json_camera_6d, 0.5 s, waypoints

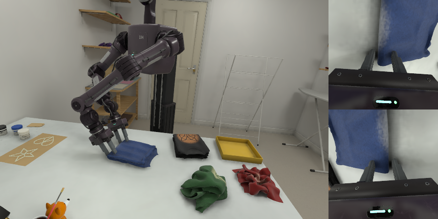R -240 181 983, 33 94 4, -89 30 35, 39. L -275 221 866, 41 87 27, 89 -30 -35, 38. Base. Camera 548, 7 -94 -34
{"right": {"position": [-0.240, 0.181, 0.983], "rotation": [-0.320, 0.151, -0.935, -0.888, 0.296, 0.352], "gripper": 0.039}, "left": {"position": [-0.275, 0.221, 0.866], "rotation": [0.219, -0.385, 0.897, 0.887, -0.303, -0.347], "gripper": 0.038}, "base": [0.000, 0.000, 0.000]}

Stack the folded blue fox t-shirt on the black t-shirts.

{"right": {"position": [-0.230, 0.186, 0.982], "rotation": [-0.321, 0.153, -0.935, -0.885, 0.304, 0.353], "gripper": 0.024}, "left": {"position": [-0.266, 0.226, 0.865], "rotation": [0.220, -0.388, 0.895, 0.886, -0.306, -0.350], "gripper": 0.024}, "base": [0.000, 0.000, 0.001]}
